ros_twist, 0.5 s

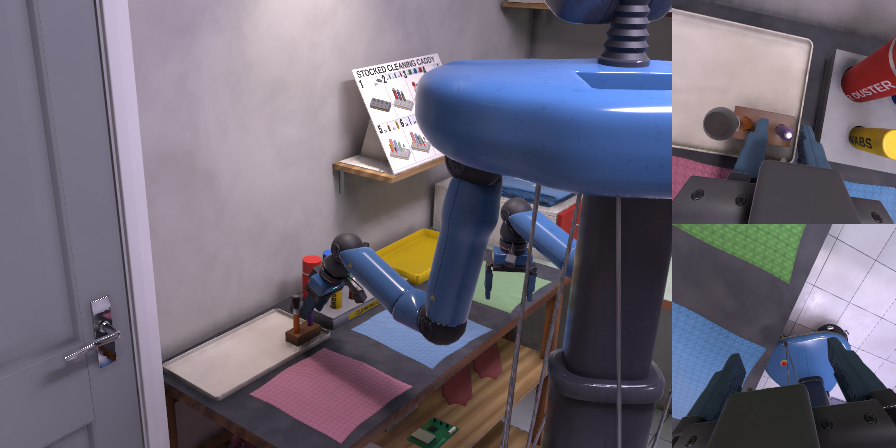R 528 69 92, 0 0 -100, 0 -100 0, 94. L 418 564 80, 28 42 -87, 83 -56 0, 35. Base. Camera -1204 334 938, 93 10 -36, 11 -99 0

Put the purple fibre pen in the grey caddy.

right_twist: {linear: {x: 0.000, y: 0.000, z: 0.000}, angular: {x: 0.00, y: 0.00, z: 0.00}}
right_gripper: {position: 0.094}
left_twist: {linear: {x: 0.011, y: 0.016, z: -0.025}, angular: {x: 0.00, y: 0.00, z: 0.00}}
left_gripper: {position: 0.030}
cmd_vel: {linear: {x: 0.000, y: 0.000}, angular: {z: 0.000}}
